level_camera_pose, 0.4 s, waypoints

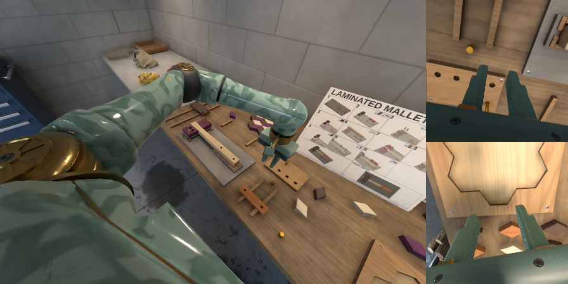R 518 408 -125, 0 100 0, 67 0 74, 48. L 203 449 335, -1 100 1, -63 -1 78, 26. Base. Camera 554, 0 72 69, 100 0 0
R629602219500600500567500574048 L551612334499600501437499578026 B500500500

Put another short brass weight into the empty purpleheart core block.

R629602219500600500567500575048 L559618325499600500438499578026
